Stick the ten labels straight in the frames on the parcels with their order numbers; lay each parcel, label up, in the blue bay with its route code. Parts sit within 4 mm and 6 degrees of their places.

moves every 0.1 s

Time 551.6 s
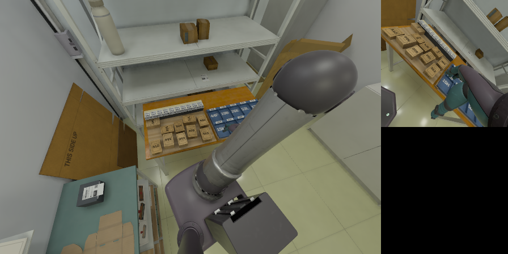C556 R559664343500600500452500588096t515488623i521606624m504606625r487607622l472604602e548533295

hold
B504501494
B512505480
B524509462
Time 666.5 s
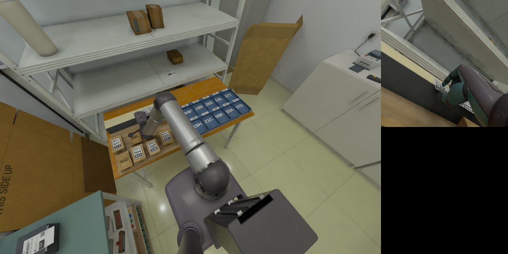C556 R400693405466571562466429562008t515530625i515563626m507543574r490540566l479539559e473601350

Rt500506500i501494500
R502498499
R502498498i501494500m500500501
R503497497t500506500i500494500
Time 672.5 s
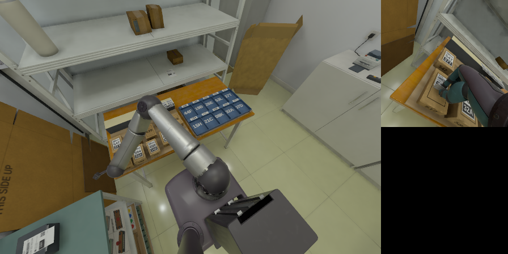C556 R392702320495600508449490586000t515538624i517552626m507544569r490541561l479540555e460595338

R500501501t500491500i498513500m500500503r500500502l500500502
R500501501498499499500t500491500i499507499m500500504
R500500501m500500502r500500502l500500502
Ri500499500m499500502r500500502
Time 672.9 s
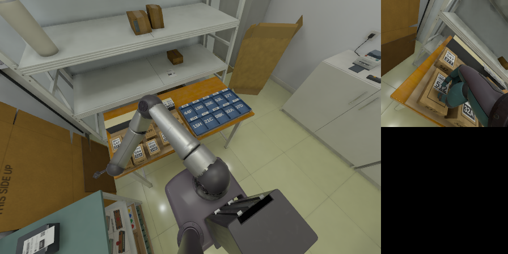C556 R392702321496600506448493585009t515528624i515562626m507543572r490541564l478540558e461595339

R501499500499500500500m499500502
Rm500500502r500500502l500500501
Rt500501500m500500501
Rl500499501
Rt500502501
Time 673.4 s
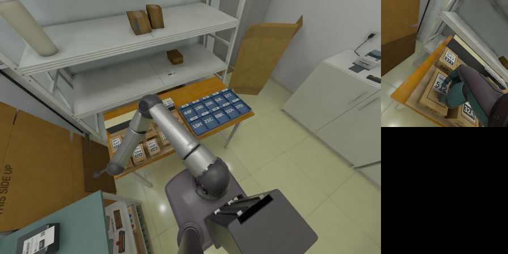C556 R392702321496600506448493585009t515528624i516562626m506543574r490541566l478540559e461595339

Rt499499501i504502500
Rl501500500
Rt499498500i504502500
Rt500499499
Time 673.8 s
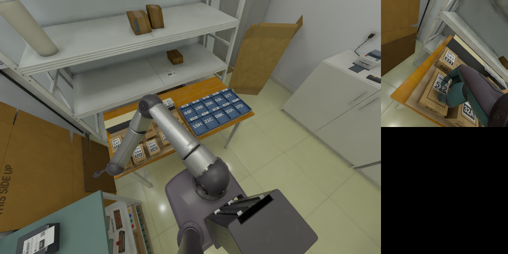C556 R392702321496600506448493585011t514527625i520563626m506543574r490541566l479539559e461595339

Rt500500499
hold
Ri501500500
hold
hold
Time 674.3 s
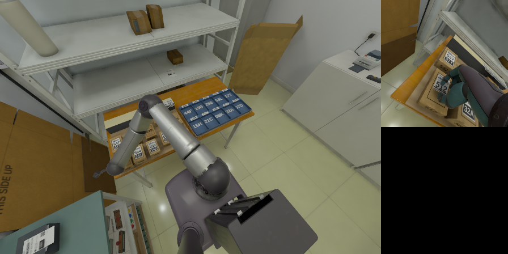C556 R392702321496600506448493585011t514527624i521564626m506543574r490541566l479539559e461595339

hold
R501499500494500496500
R501499499488500493500
R501501500485500492500
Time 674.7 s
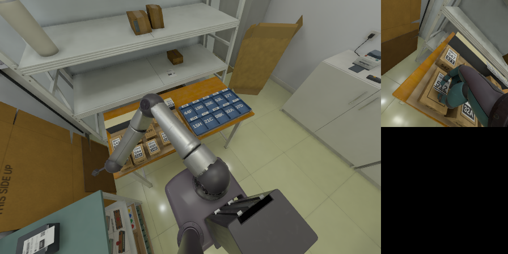C556 R392702321500600500448500586011t514527624i521564626m506543574r490541566l479539559e462594340

R501503500486500493500
R501503500491500495500
Ri499500499
hold
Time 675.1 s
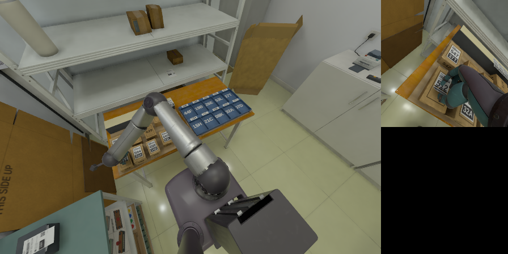C556 R391702320506599488449513585011t514527624i521563625m506543574r490541566l479539559e465595343

Ri499500500
Ri500500501
R503503498
Rt497482500i500503500
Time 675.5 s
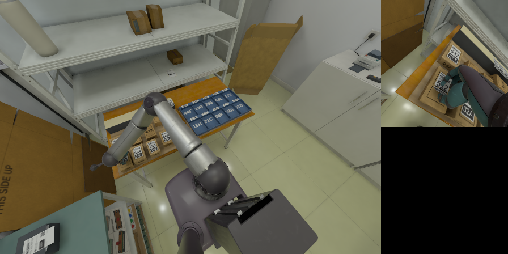C556 R391702321506599488449513585011t514527624i521563625m506543574r490541566l479539559e465595343

Rt497477500i500504500
Rt497481500i499506499
hold
Ri499506500
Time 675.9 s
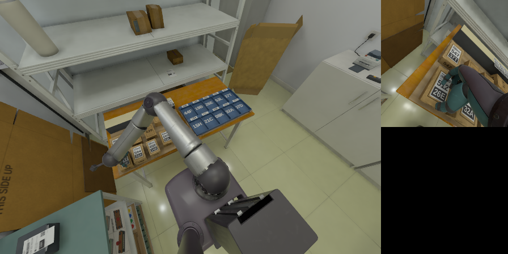C556 R391703320506599488449514585034t511505624i520565623m506543574r490541566l479539559e465595343

Ri500504502
Ri501501502
Ri501497502
Ri501496501
hold
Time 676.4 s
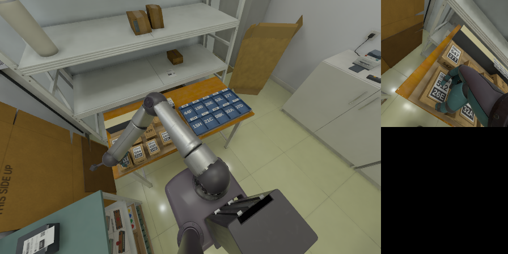C556 R391702320506599488449513585033t511505624i521563625m506543574r490541566l479539559e465595343

Ri500499501
Ri499501501
Ri499504501
Ri498507500
R503503498t504507500i495510500
R503497497502500501500t504513500
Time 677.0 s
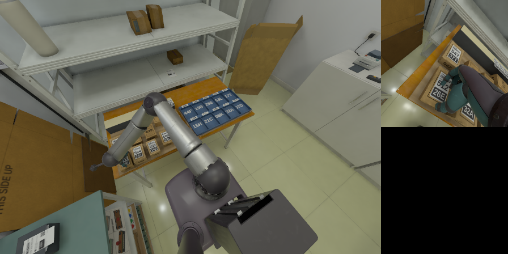C556 R391702320506599488449513585032t512506624i519564624m506543574r490541566l479539559e465595343

R504492498505500502500t503513500
R501493502509500505500t501505500i498502501e496496495
R497498506511500506500t501515497i501484496m500500498r500500498l500500498
R496506507509500505500t503529492i504471490m500500497r500500497
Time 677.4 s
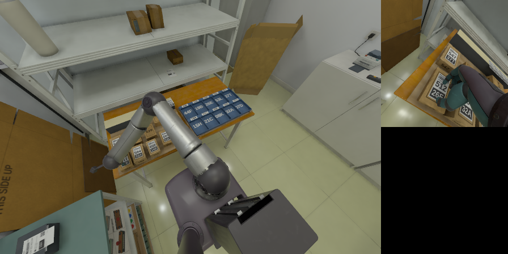C556 R392701321503600494449506586024t515517624i515570625m506543574r490541566l479539559e464594341

R498510506t500506499i500499500m500500501r499500500l500500501
R500509503t499491502i498517504
R501503501r500500502
R501493499t499489503i498513503
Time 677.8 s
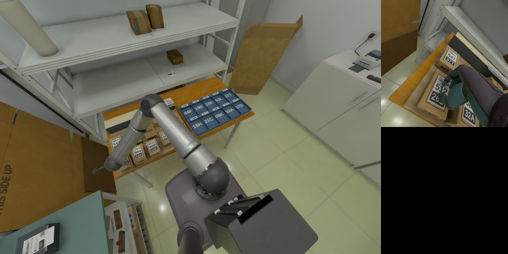C556 R390703323499600500449499586012t515527623i516566624m506543574r490540566l479539560e462595341

R501487499t500491502i499510502
R501486500t500495501i499507501
Rt501500500i500501500
R502495500t500502500i500498500
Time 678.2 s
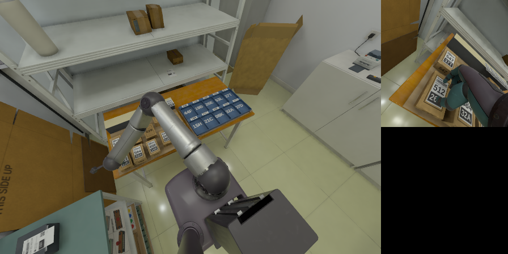C556 R390699323500600500449500586025t515519625i515575626m506543574r490540566l479539560e463592340

hold
hold
hold
R505488507506500504500
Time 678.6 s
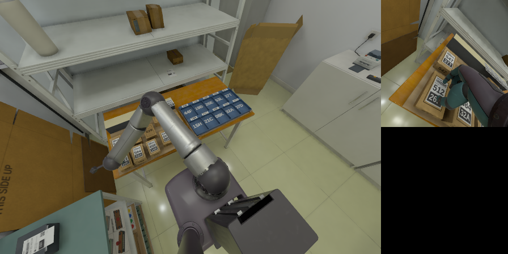C556 R390699323500600501449499586022t515521625i515573626m506543574r490540566l479539560e464592340

R509477515513500508500
R513469524518501510500e507479498
R516470531519501511500e509482500
R519478541517501510500e514487506
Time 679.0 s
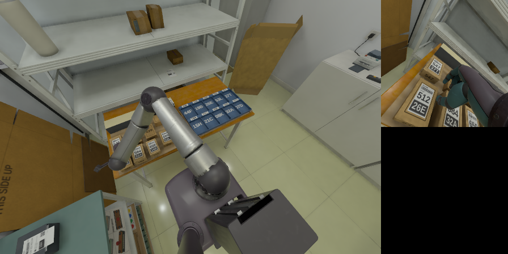C556 R394690332489597520451477584022t515521625i515573626m506543574r490540566l479539560e466586340

R522487551515501509500e518492511
R524494558513501507500e522496515
R525498560511501506500
R525500560510501506500
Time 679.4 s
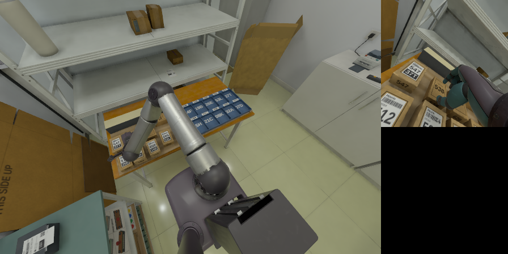C556 R401687351481592534454461580022t515521625i515573626m506543574r490540566l479539560e473584344

R525501560510501506500
R525501561510501506500
R525501561510501505500e525507517
R525501561510501505500
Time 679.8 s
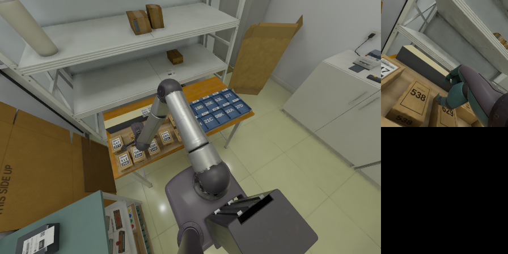C556 R408688372476586544458450575022t515521625i515573626m506543574r490540566l479539560e480584350

R525501561510500506500
R525501561510500506500
R524503559511500507500
R516507555512501507500
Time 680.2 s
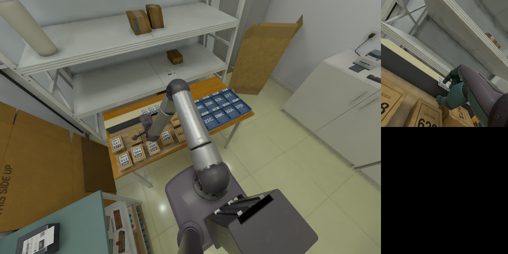C556 R415688393470579554462438569022t515521625i515573626m506543574r490540566l479539560e488588355

R507511548513501507500
R501510532510500505500
R500506516
hold
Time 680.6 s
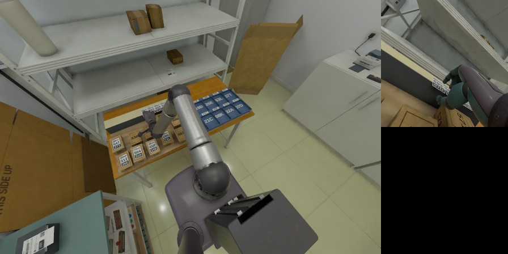C556 R416691404466571562465430562022t515521625i515573626m506543574r490540566l479539560e489597357

hold
hold
R496503507t500505500i500493500
R492506514
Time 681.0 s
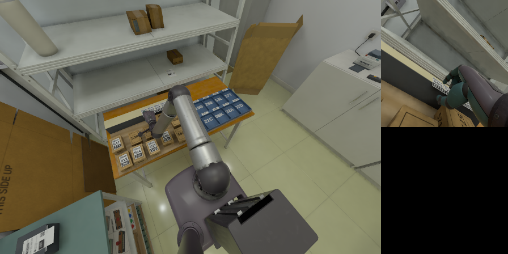C556 R415692405466571562465429562018t515524625i515570626m506543574r490540566l479539560e488598357

R489506519t500505500i500493500e498514502
R490502518t500505500i500495500
R494500513t500505499i500493498m500500499l500500499
Rt501515496i502484495m500500497r500500498l500500498
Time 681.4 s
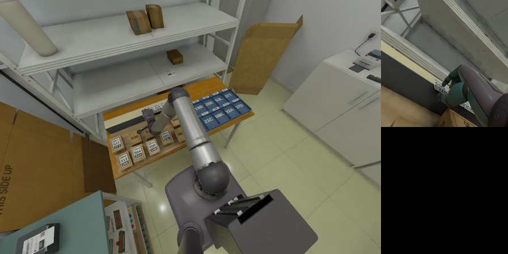C556 R412693411466571562465429562007t515530624i515561625m506543574r490540566l479539559e488601358

Rt500501500i500501500m500501500r499500500l500499500
Rm500500501r500500501l500500501
Rr500500501
hold
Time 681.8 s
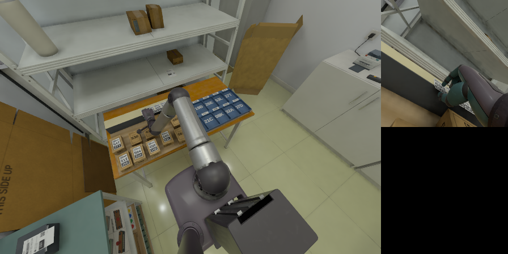C556 R412693411466571562465429562008t515530624i516563626m506543574r490540566l478539560e488601358

R501498499t500505500i500495500
R501498498t500506500
R502497497t500506500i501494500
R502497496t500505500i501494500
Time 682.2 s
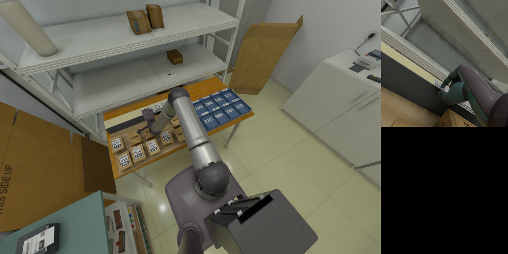C556 R412693411466571562465430562000t515536625i516558626m506543574r490540566l478539560e488601358

R503496496t500505500i501495500
R503496497t500505500i501494500
R503496497t500505500
Rt500503499i500496499l501500499
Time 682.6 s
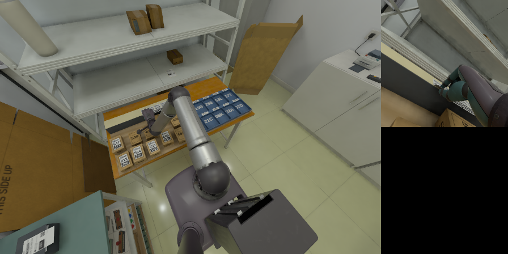C556 R412692410466571562465429562000t515540625i517554626m506543574r490540566l478539560e488600357

Rt500504498i500495498m500500497r500500497l501500497
R501499499t500506498i501492498
R501492499m500500497r500500497l500500497
R501480500t500505499m500500497r500501498
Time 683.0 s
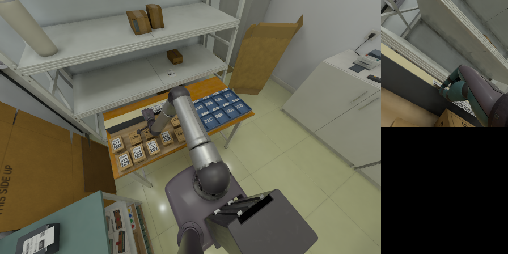C556 R413691410466571562465429562000t515541625i517553626m506543571r490540563l479539556e488599357

R501468500r500501498l500501498
R501461501
R507462500499500500500
R518467500498501500500
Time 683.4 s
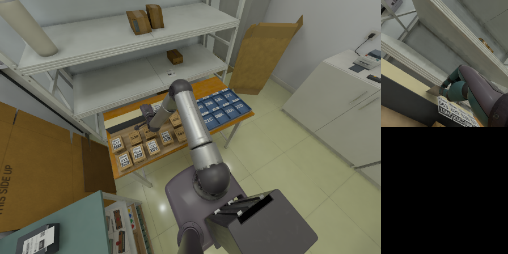C556 R413679410466571561466430562000t515541625i517552626m506543569r490541561l479540555e490590356

R535476498497502500500
R550487497496502500500
R560496495495502500500e539478501
R565501494494502499500e541481501
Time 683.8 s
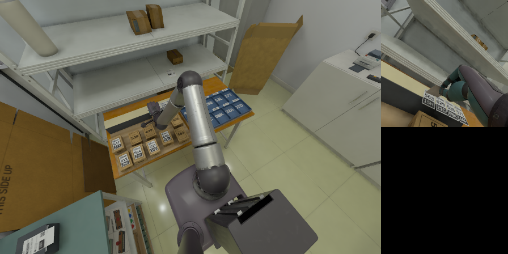C556 R429675409468574559467433566000t515541625i517552626m506543569r490541561l479540555e500580355

R566502494493503499500e542481499
R566502494494503499500e540481497
R565502494494503499500e540484496
R566503493494502499500
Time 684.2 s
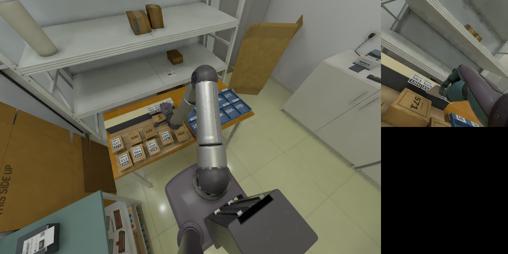C556 R451676407470579554468438572000t515541625i517552626m506543569r490541561l479540555e514574355

R562506494494502499500
R555514494495502500500
R540516496496502500500
R523512497
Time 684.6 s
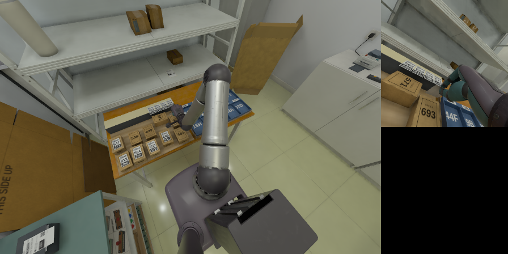C556 R468680405472582550470443576000t515541625i517552626m506543569r490541561l479540555e525572354

R510505499
hold
hold
hold
R500507499500501500500
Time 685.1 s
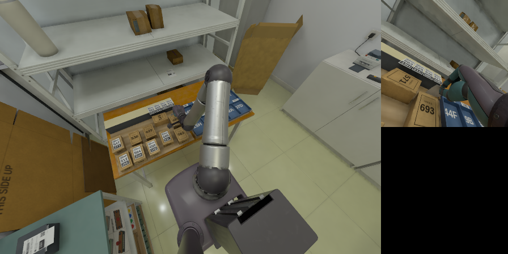C556 R470681405472582550470443576000t515541625i517552626m506543569r490541561l479540555e526573354

R501514497501502501500
R504521492
R507522487
R508522485
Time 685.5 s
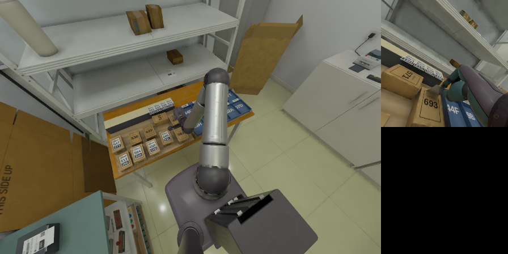C556 R471687403472581551472442577000t515541625i517552626m506543569r490541561l479540555e526579357

R508522486499500500500
R505519491497500498500
R503516495493500496500
R500511499487500493500
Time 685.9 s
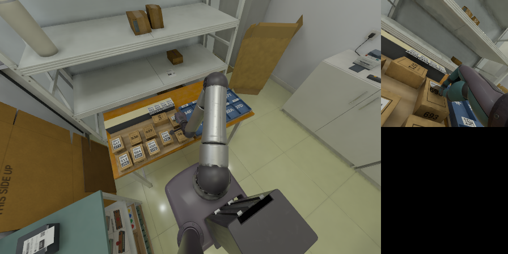C556 R473693400473583550471444578000t515541625i517552626m506543569r490541561l479540555e525584359

R499506502483500491500
R498503504480500489500
R497501505479500489500
R497500505479500488500
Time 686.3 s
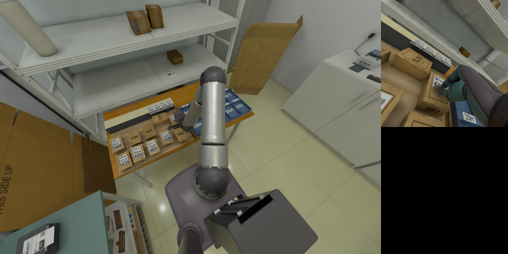C556 R473697400482593533466463587000t515541625i517552626m506543569r490541561l479540555e521574355

R497499505480500489500
R497499503486500492500
R499499501492500496500
R500500499
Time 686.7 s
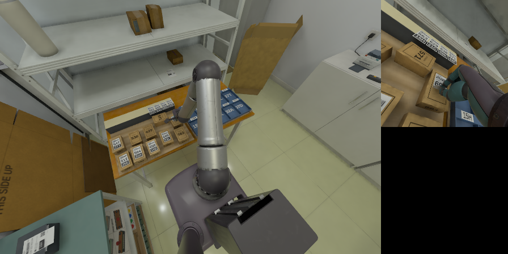C556 R472696401494599512463486592000t515541625i517552626m506543569r490541561l479540555e514567351

Rt502505498i500494498m500500499r500500499
hold
hold
R499500502499493499500t501503499i501497499
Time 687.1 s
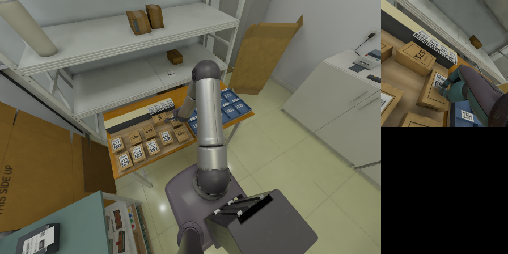C556 R472696401494599512463487592000t515541624i516552626m506543568r490541561l479540555e514567351

R498500504498487498500t500501500i500501500m500500501r500500501
R499501504497487498500t500498500i500502500
R499502503498492498500t500495500i499504500
Rt500489500i499509499m500500501r500500501l500500501
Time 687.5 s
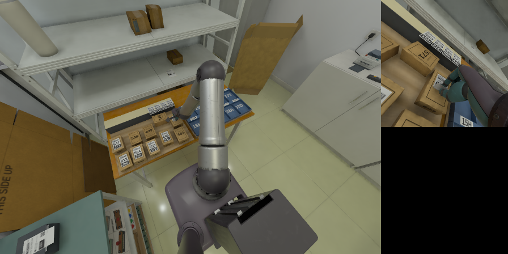C556 R471697402495600508452490587000t515541624i516554626m506543569r490541561l479540555e518568352

R499502501499499499500t500488501m500500503r500500502l500499502
R500502500498500499500t500488501i500505500m500500502r500499503l500499503
Rt500491501m500500502r500499503
R500501501m500500502l500500502
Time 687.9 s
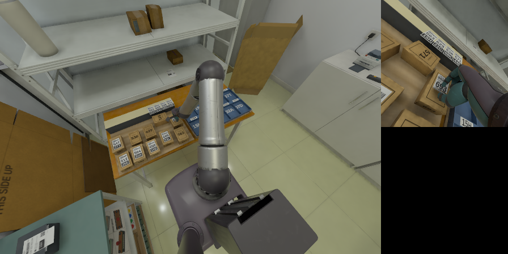C556 R471697403496600506451492587010t515528624i516562625m506543572r491540564l478539558e517568352

R500500501499500500500i499500500r500500502
Rt500501500m500500502l500500501
Rt500503500
R501499499t500504500
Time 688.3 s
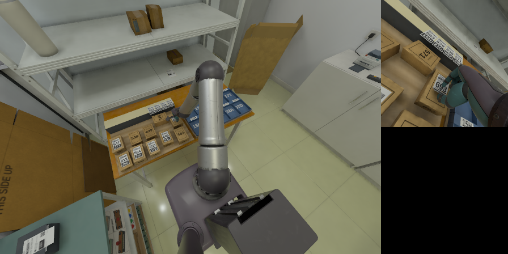C556 R471697403496600506451493587012t515526625i515562625m506543574r491540566l478539559e517568352

Rt500504500
Rt498496500i504502500
Rt498493500
Rt498490499i504502500
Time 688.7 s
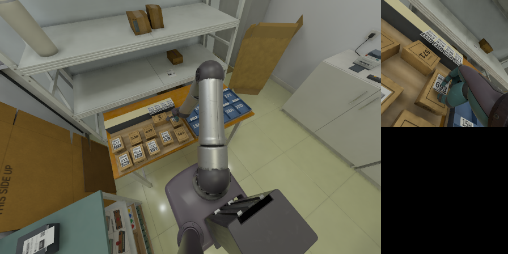C556 R471697403496600505451493587011t515527625i517562625m506543574r491540566l478539559e517568352

Rt499492499i503500500
Rt500496499i502500500
Rt501502500
Rt502509500
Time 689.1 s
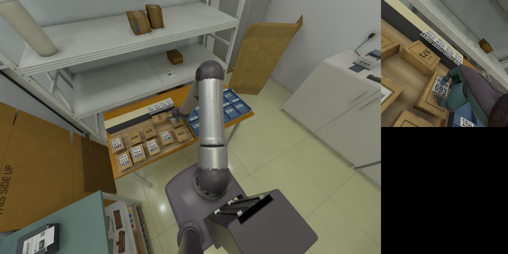C556 R471697403496600506451493587019t513519624i521563625m506543574r491540566l478539559e517568352

Rt503514501
Rt504517500
Rt500504500
Rt498496500
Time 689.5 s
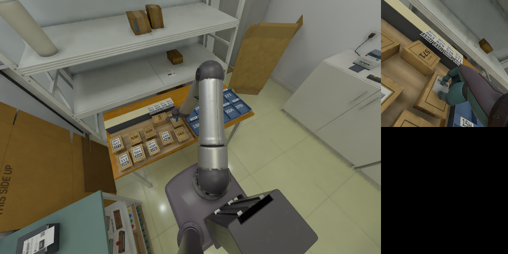C556 R471697403496600505451493587005t516533625i521563625m506543574r491540566l478539559e517568352

Rt497486500
Rt498490500
Rt499497500
R501500499499500499500t500502500
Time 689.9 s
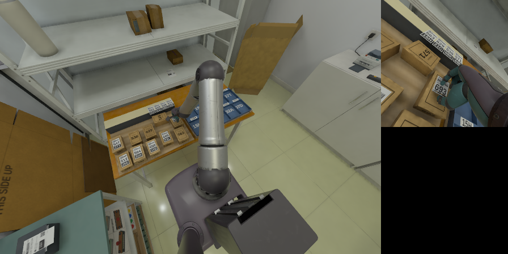C556 R471697403496600505451493587017t514522625i521563625m506543574r491540566l478539559e517568352

R503500496494499496500t500503500
R505500493488499493500t500502500
R504501494486499492500
R502503497487499492500t500501500
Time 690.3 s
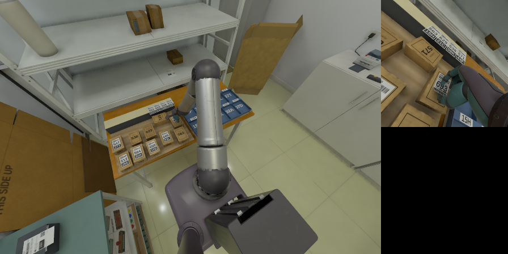C556 R473698401502600495450505587014t514525625i521563625m506543574r491540566l478539559e513566350

Rt500501500
R501503498495500497500t500501500
Ri499501501
hold
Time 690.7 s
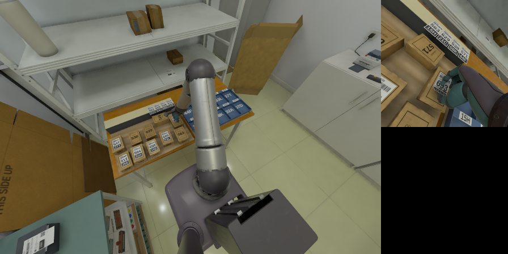C556 R472698401506599488450513586013t514526625i521563625m506543574r491540566l478539559e508565349

R502504497
hold
Rt497484500i500502500
Rt497479500i501502500
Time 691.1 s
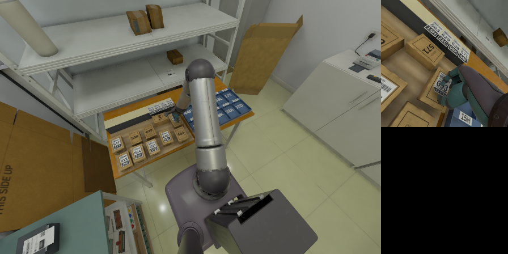C556 R472698401506599488450513586020t513518625i520563625m506543574r491540566l478539559e508565349

Rt497482499i501503499
Ri502503500
hold
Ri501502502
Ri499498501
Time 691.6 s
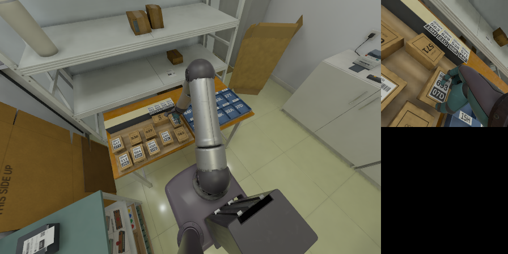C556 R473698401506599488450514586034t511505624i522564625m506543574r491540566l478539559e508566349

Ri498496501
hold
Ri498497500
Ri499500500
